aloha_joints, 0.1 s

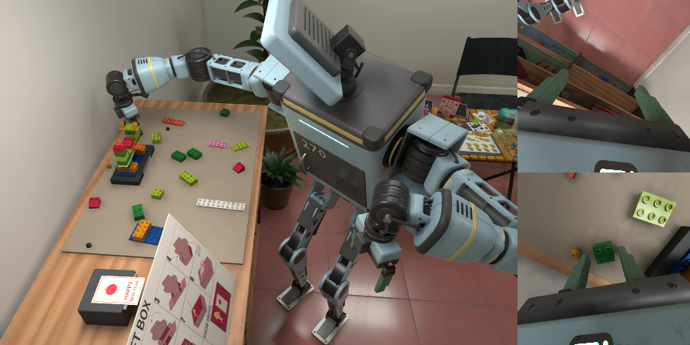R joints 86 83 -72 55 89 -88 -19, 343 -745 42, -14 2 -99, 16 99 0, 47. L joints 121 71 -79 134 105 -101 36, 340 297 205, 0 -1 -100, 49 87 0, 110. Torso joints 444. Base. Camera 883 475 963, -52 -51 -68, -71 70 1
[2.104, 1.238, -1.382, 2.339, 1.834, -1.762, 0.624, 1.00, 1.495, 1.441, -1.265, 0.957, 1.562, -1.544, -0.330, 0.43, 0.444, 0.000, 0.000, 0.000]

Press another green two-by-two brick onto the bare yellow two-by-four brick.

[2.104, 1.238, -1.382, 2.339, 1.834, -1.762, 0.624, 1.00, 1.475, 1.435, -1.270, 0.953, 1.573, -1.521, -0.330, 0.43, 0.444, 0.000, 0.000, 0.000]
